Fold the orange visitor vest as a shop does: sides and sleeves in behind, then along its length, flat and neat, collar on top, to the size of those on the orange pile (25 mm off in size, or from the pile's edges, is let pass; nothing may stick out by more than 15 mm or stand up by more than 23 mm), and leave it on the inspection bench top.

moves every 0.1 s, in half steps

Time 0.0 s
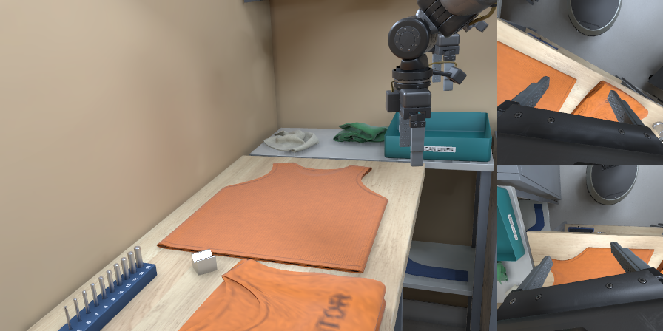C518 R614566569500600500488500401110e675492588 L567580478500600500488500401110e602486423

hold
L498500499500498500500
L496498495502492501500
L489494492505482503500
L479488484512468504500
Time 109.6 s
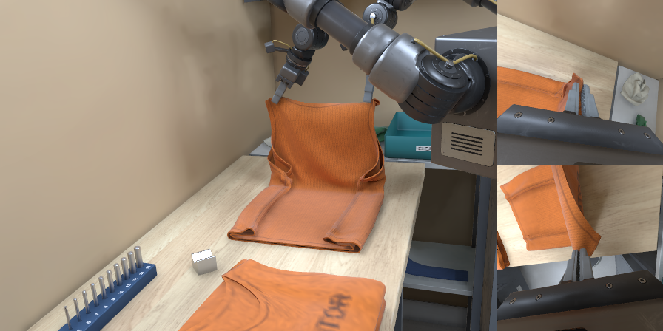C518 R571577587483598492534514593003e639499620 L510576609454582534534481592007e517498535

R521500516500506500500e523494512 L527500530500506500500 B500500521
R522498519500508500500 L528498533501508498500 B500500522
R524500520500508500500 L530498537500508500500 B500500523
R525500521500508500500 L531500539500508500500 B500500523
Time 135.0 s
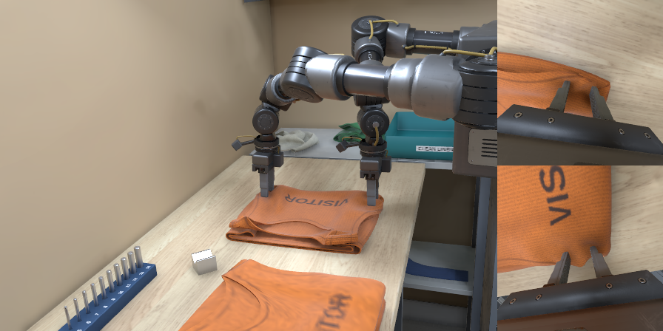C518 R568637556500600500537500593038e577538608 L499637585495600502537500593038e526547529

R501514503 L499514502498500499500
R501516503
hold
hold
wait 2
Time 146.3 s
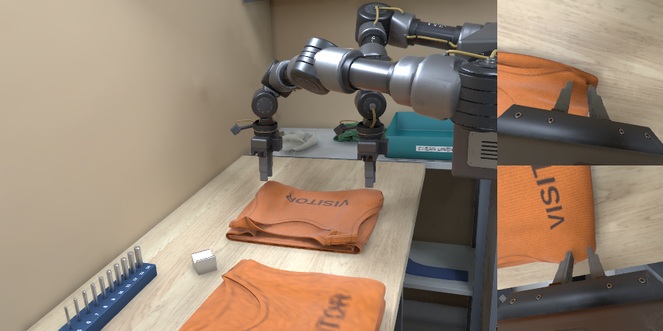C518 R567627562500600500537500593026e582529614 L499627589495600501537501593026e532543534

hold
hold
hold
hold
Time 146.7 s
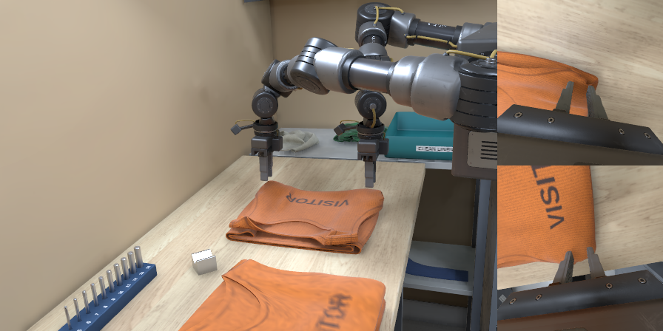C518 R567627562500600500537500593026e582529614 L499627589495600501537501593026e532543534

hold
R504502502500500500497 L504502502500500500497
R507502504 L511502506
R511504506 L515504510
R512504507500500500492 L517502511500500500492
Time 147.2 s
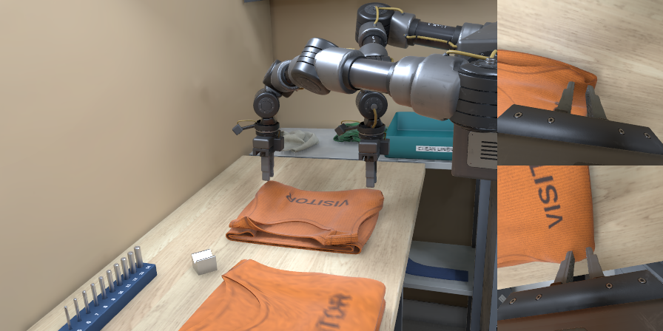C518 R568627563500600500537500593023e582529615 L501627590495600501537501593023e533543535

R512504507 L516504509
R511504506 L512504507
R505508503 L509510505
R504514502 L504514502
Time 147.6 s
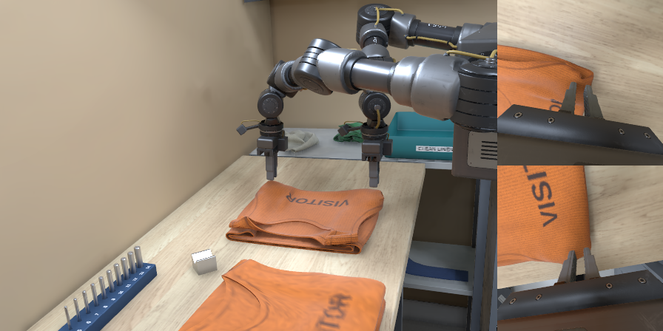C518 R570628564500600500537500593015e583530616 L503628592495600501537501593015e534544536

R500522500 L500522500
R500526500e494516494 L500526500
R500532500 L500532500
R500532500 L500534500
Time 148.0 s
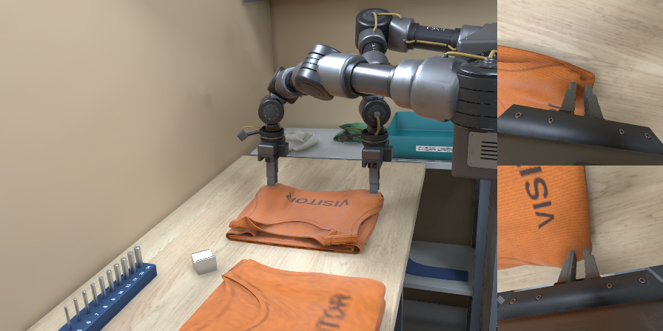C518 R570633564500600500537500593015e582533615 L503633592495600501537501593015e534547536

R500532500 L500532500
R500530500 L502530501
R500528500 L501528498
R500526500 L500526500
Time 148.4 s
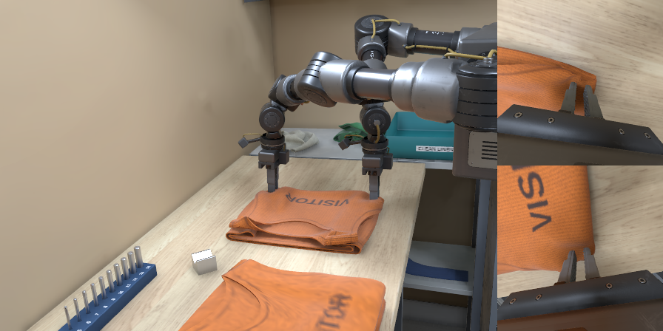C518 R570638564499600500537501593015e581538615 L503638592495600501537501593015e535551537

L500522500
hold
R501520503
hold
hold
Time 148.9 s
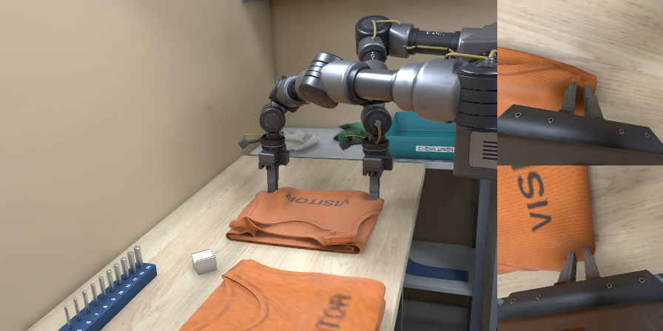C518 R570638564498600499537501593015e581538616 L503638592494600502537501593015e536552537

hold
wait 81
R501512503 L500512500
R501506503 L500504500
R499498502 L500498500
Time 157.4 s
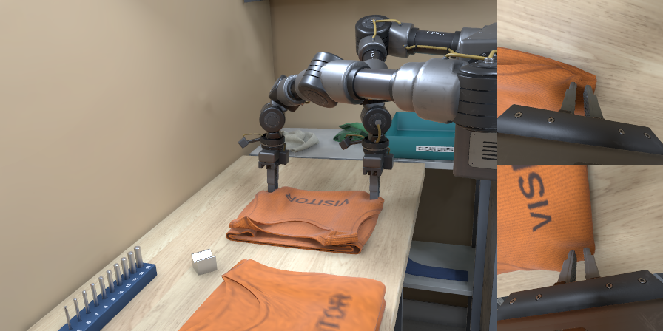C518 R570638564499600499537501593015e581538616 L503638592495600501537501593015e535551537

R500490500 L500490500501500498500
R500484500 L500484500
R500480500 L501478498
R500476500 L501476498
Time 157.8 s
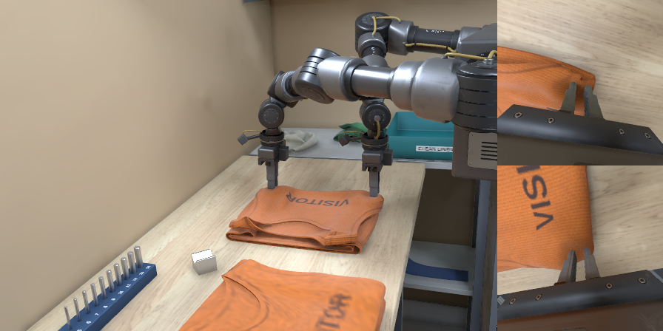C518 R570634564500600500537501593015e581535616 L504635592495600502537500593015e534548536

R502474501 L500474500
R500474500 L500474500
R500478500 L500476500
R500480500 L500478500
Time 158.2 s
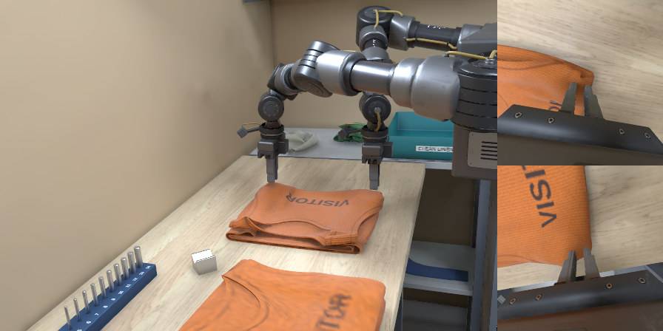C518 R570629564500600500537500593015e582531616 L504629592495600502537500593015e533544535

R500482500 L500482500
R500488500
L501496498
hold
